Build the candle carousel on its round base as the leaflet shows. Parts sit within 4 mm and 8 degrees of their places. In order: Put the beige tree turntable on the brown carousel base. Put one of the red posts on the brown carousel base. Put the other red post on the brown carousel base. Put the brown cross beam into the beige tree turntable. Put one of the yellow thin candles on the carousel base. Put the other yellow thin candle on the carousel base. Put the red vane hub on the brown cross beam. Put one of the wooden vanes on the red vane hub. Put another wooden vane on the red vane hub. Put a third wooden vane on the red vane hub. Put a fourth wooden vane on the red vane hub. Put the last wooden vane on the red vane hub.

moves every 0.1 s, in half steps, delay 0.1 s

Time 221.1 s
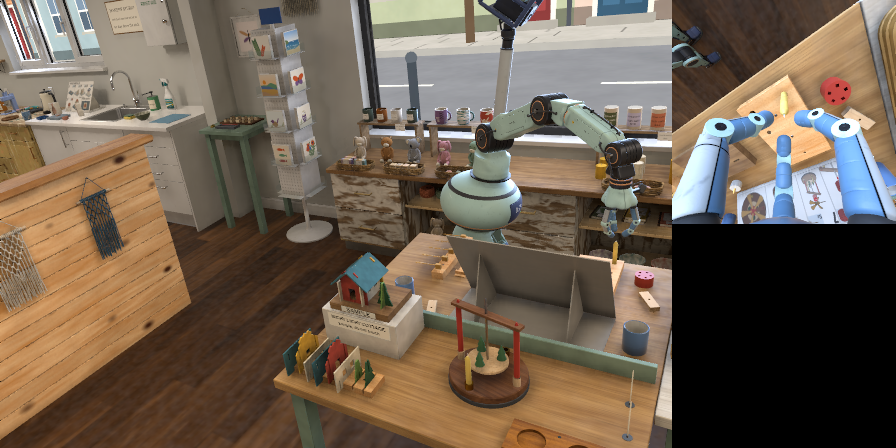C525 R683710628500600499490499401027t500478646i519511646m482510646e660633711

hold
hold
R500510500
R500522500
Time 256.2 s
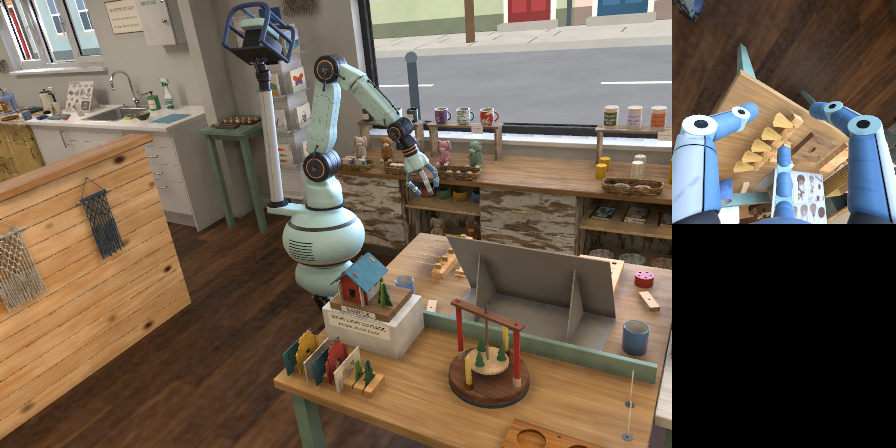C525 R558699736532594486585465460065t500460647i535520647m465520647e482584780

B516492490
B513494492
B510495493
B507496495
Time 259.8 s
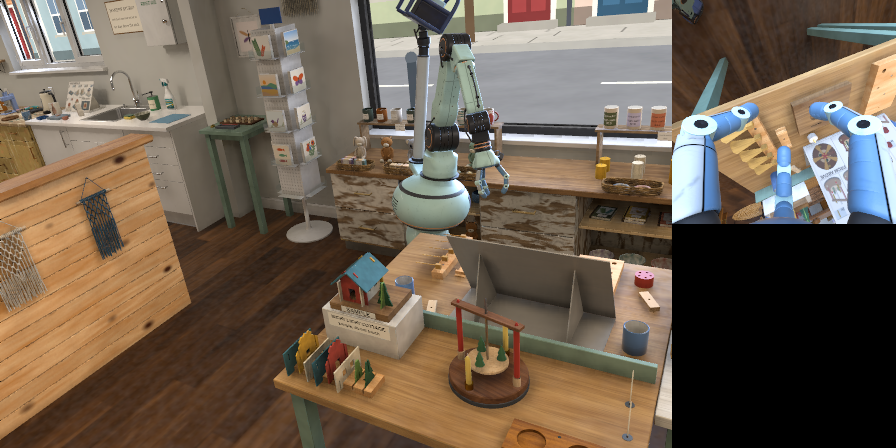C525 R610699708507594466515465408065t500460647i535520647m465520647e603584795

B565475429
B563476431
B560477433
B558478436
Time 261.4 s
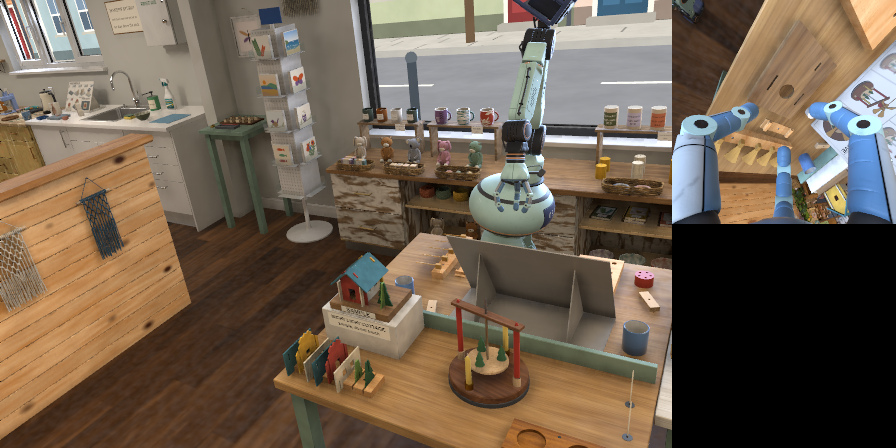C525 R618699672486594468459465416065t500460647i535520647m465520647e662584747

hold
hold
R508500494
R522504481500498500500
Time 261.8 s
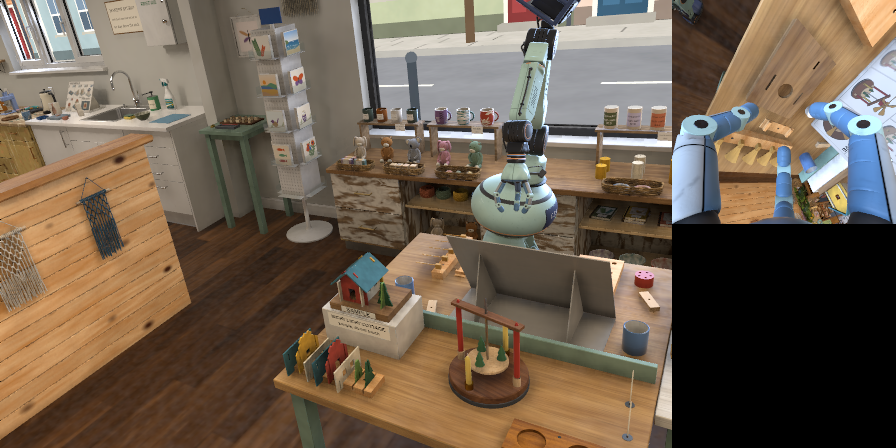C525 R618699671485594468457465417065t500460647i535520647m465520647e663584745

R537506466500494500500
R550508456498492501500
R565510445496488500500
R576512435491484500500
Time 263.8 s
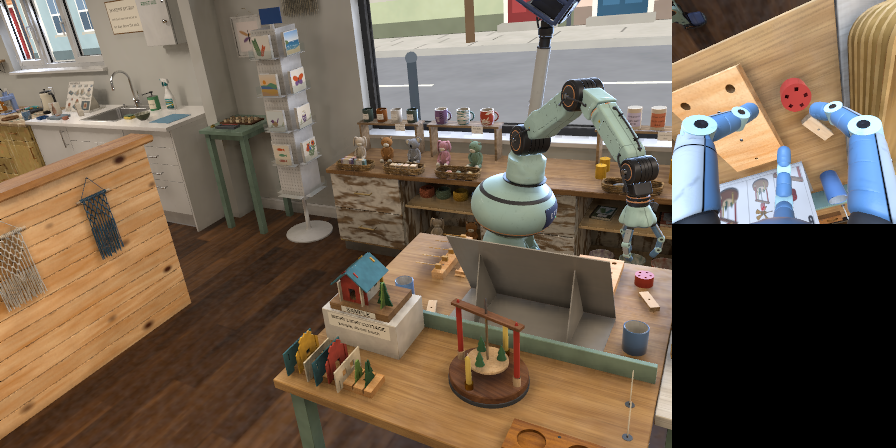C525 R691720608500600490513490401065t500460647i535520647m465520647e680622693

R513542485509496500500
R505528496
R502514499
R500506500
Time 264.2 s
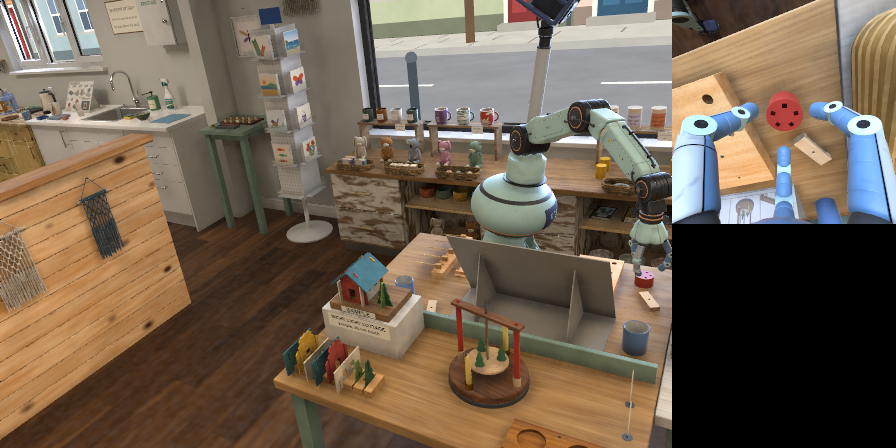C525 R695729605500600499516499401065t500460647i535520647m465520647e682635686

hold
hold
hold
hold
R500508500
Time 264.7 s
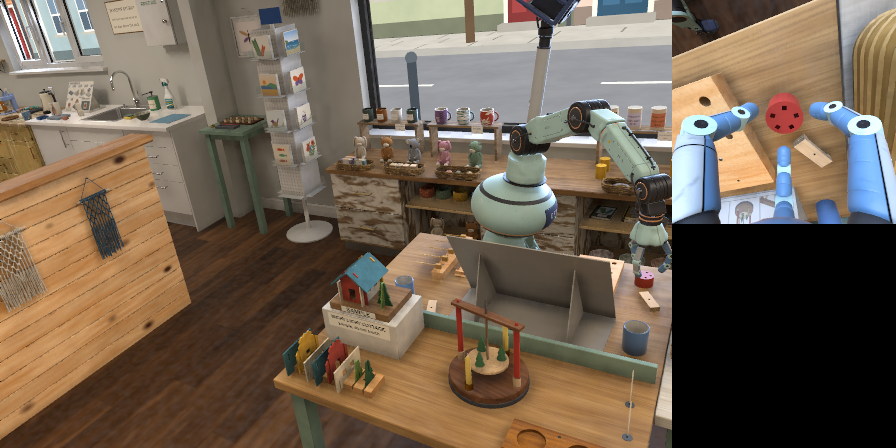C525 R695730605500600498516498401065t500460647i535520647m465520647e682635685

R499520498
R499530498
R499534498
R500530500
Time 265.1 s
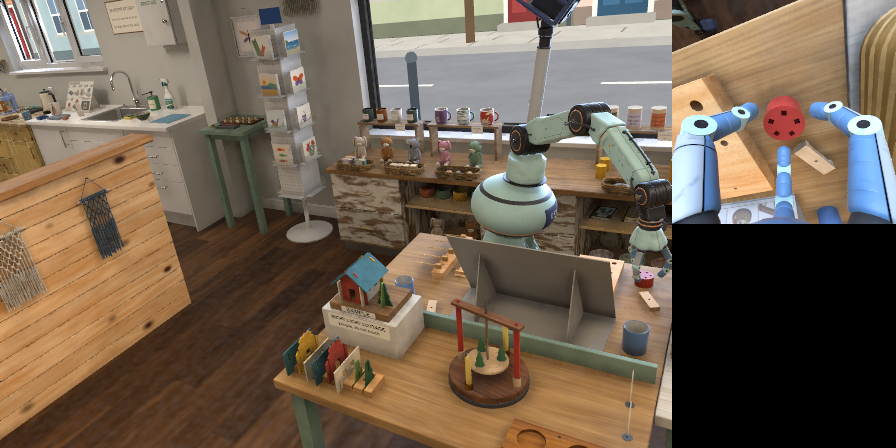C525 R695734605500600499516499401065t500460647i535520647m465520647e682637685

R500520500
R500508500
hold
Rt500505500i495498500m504497500
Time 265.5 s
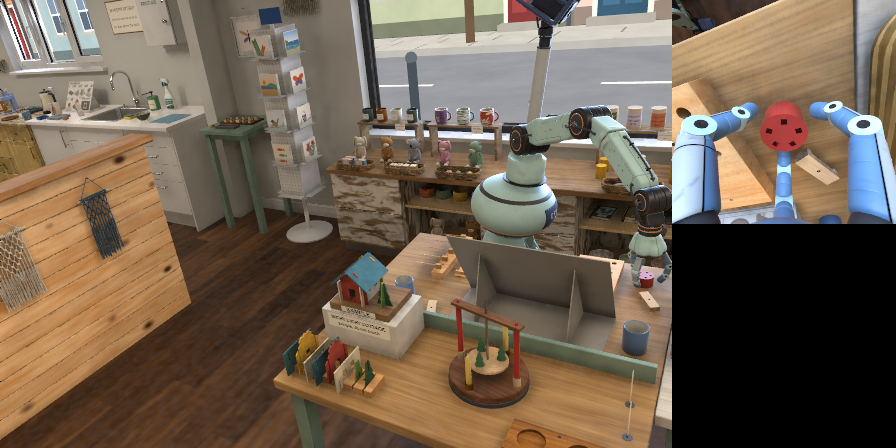C525 R695738605500600498516498401065t500460647i535520647m465520647e682640684

hold
Rt500505500i495497500m505497500
Rt500506500i495497500m505498500
Rt500505500i495497500m505498500
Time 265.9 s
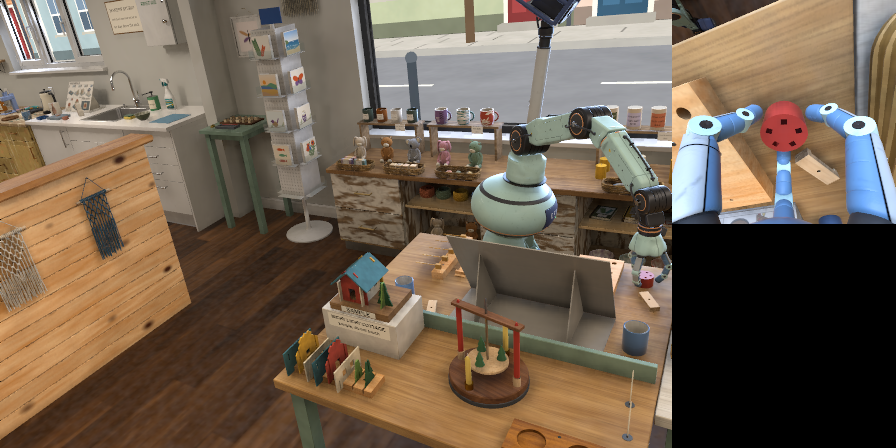C525 R695738605500600498516498401054t500465647i530518647m469517647e682640684

Rt500506500i495497500m505498500
Rt500506500i495497500m504497500
R500502500t500503499i496498499m504498499
Rt500507497i491494496m509495496
Rt500511496i485492494m514492494
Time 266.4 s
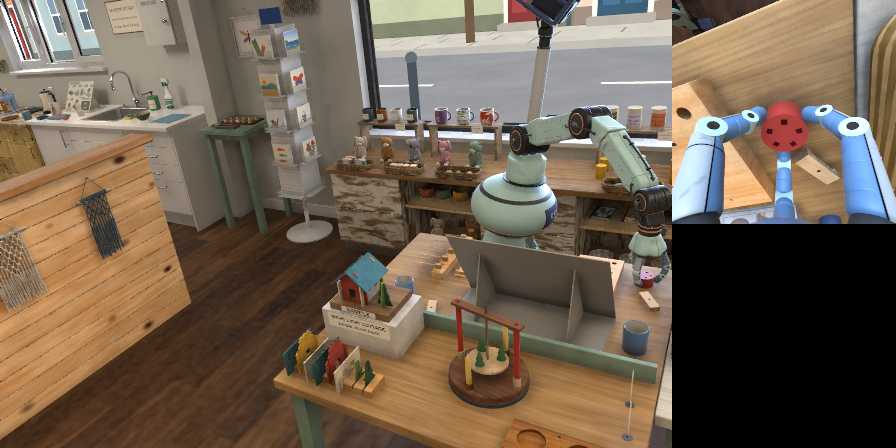C525 R695738605500600498516498401046t500470647i527516648m473516647e682640684

Rt500511496i485491494m514491494
Ri486492494m514492495
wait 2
R500488500
R498474501
R493464503
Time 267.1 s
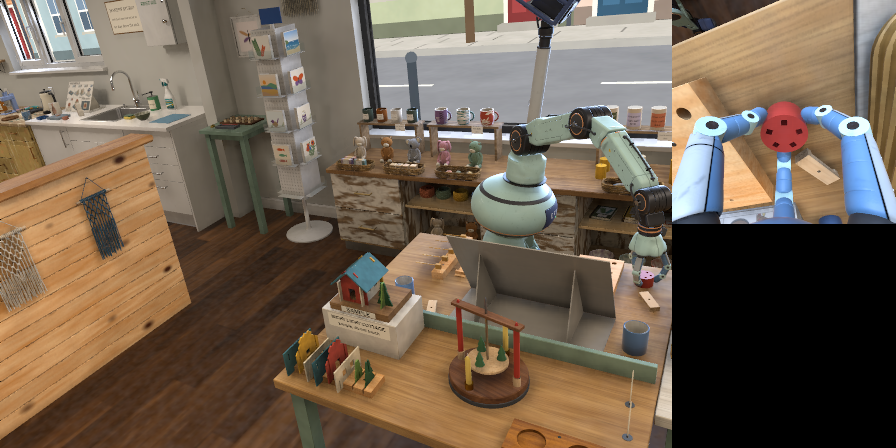C525 R695738605500600498516498401044t500471646i526515646m473515646e682639684

R484456509502502499500
R463448521
R442444532500502500500
R425446542500502500500
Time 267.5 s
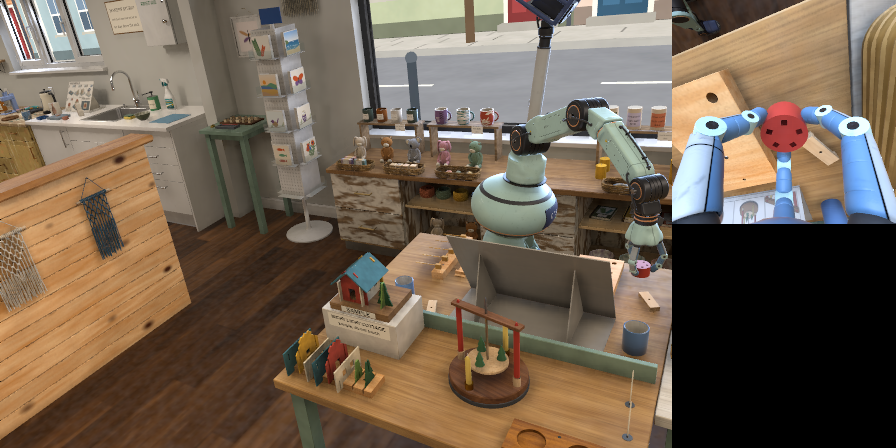C525 R691728607500600499515499401044t500471646i526515646m473515646e680632687

R414448549500504500500
R411452551
R409454551503504501500
R407458552503504501500
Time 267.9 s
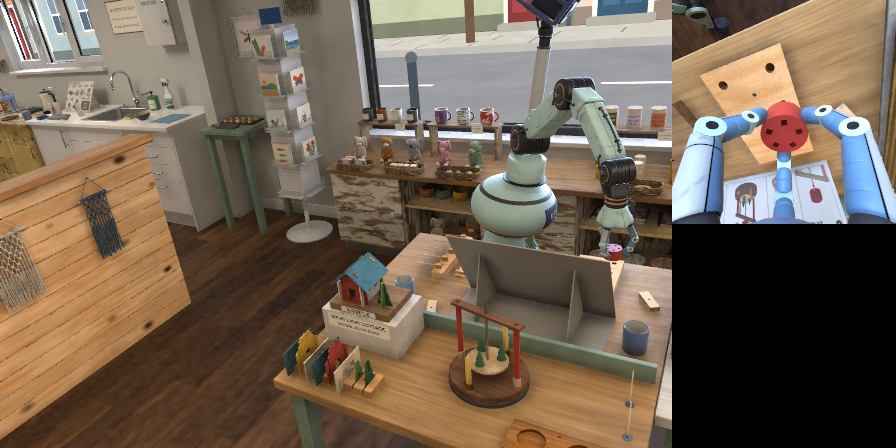C525 R673717617501600498513498401044t500471646i526515646m473515646e672616696

R407460552501504502500
R407462552501504502500
R405462553503506501500
R405464551503506501500
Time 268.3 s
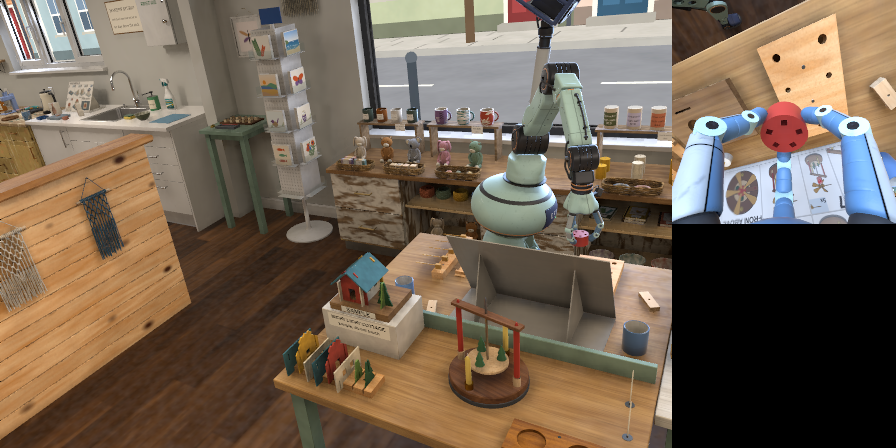C525 R655709627500600498510498401044t500471646i526515646m473515646e664605705

R405466553501504502500
R405466553501504502500
R407466552502506499500
R405466553502506499500i486493495
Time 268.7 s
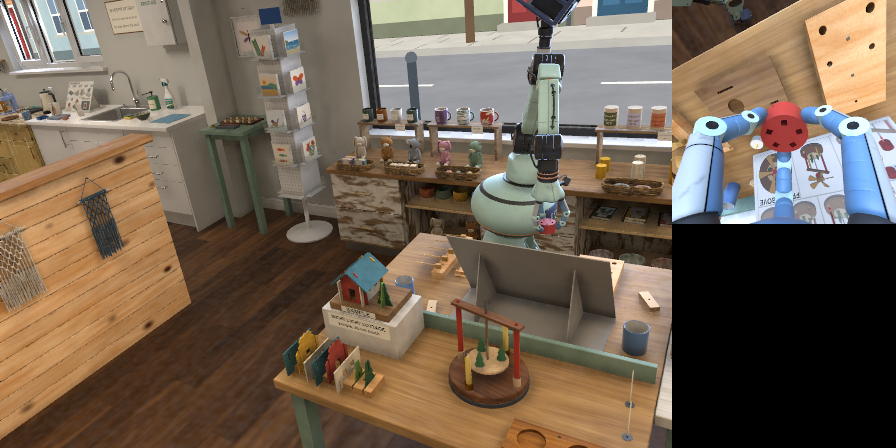C525 R631701640500600498506498400044t500471646i526515646m473515646e657599714

R404468554501506502500
R405468553501506502500
R404468554501506502500
R404468554501506502500
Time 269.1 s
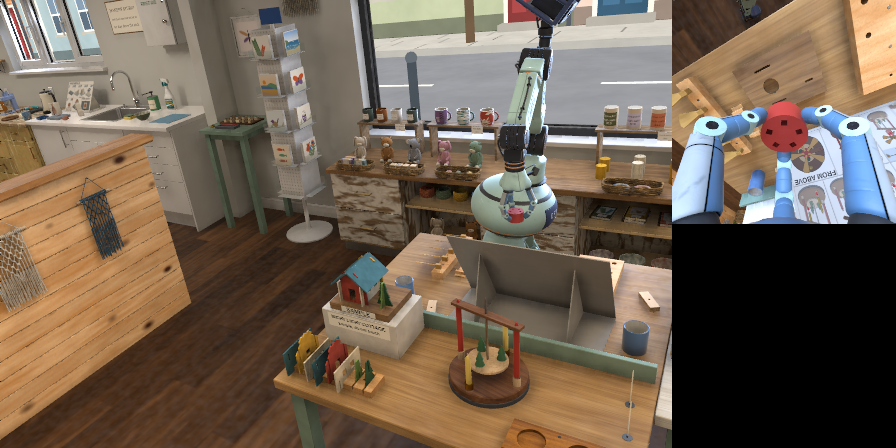C525 R610693652500600498502498400044t500471646i526515646m473515646e650595721

R405468553
R405468553503504501500
R405470553503506501500
R405470551501506502500
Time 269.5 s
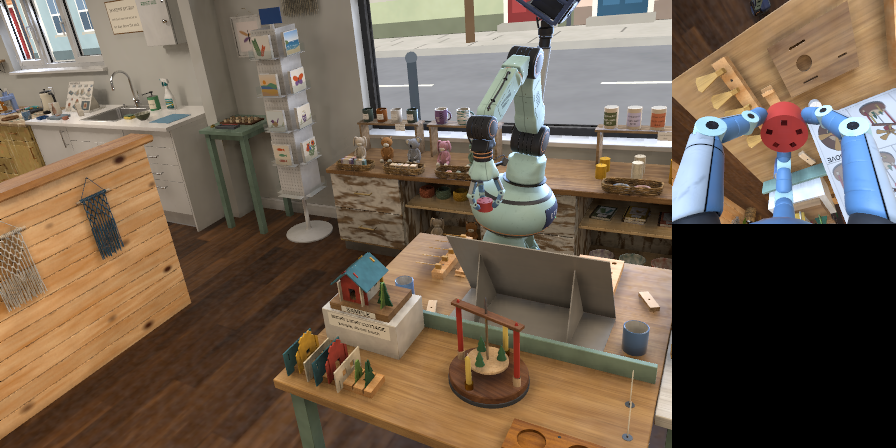C525 R592687662500600498499498400044t500471646i526515646m473515646e642594726

R405470553501506502500
R405472553
R404472554500504500500
R404472554500506500500
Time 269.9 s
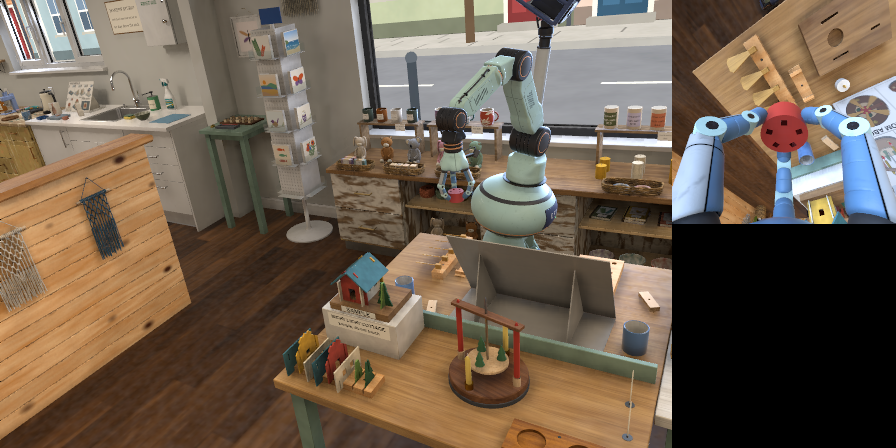C525 R568680675499600499494499400044t500471646i526515646m473515646e633595729

R405470553501506502500
R404470554
R404472554501504502500
R405474553
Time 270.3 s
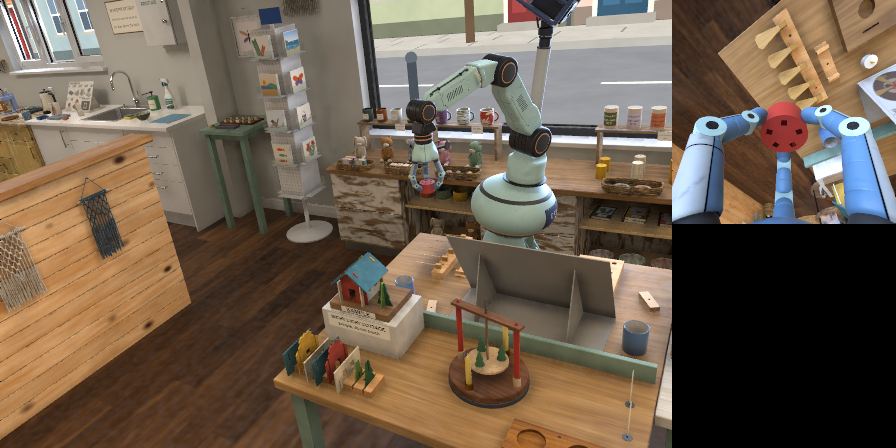C525 R547673687499600499491499400044t500471646i526515646m473515646e621599732

R409474551500502500500
R422476546500502500500
R437482537501502502500
R454488525501502502500
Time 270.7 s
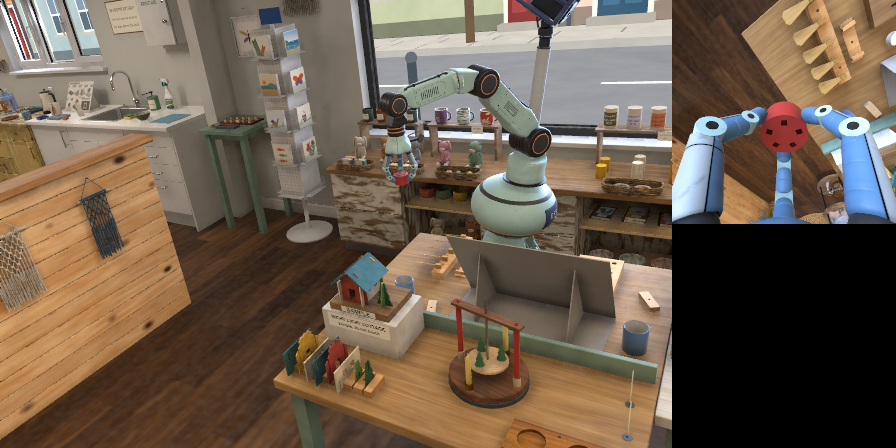C525 R528667698500600499489499401044t500471646i526515646m473515646e607607735

R472492515
R488496508
hold
R500498500
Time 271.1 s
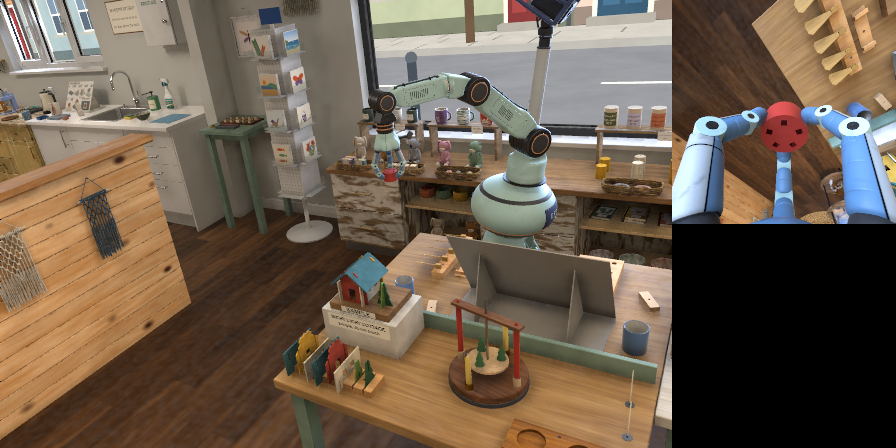C525 R521665702499600499488499401044t500471646i526515646m473515646e601612736

hold
hold
B498501502
B493502507
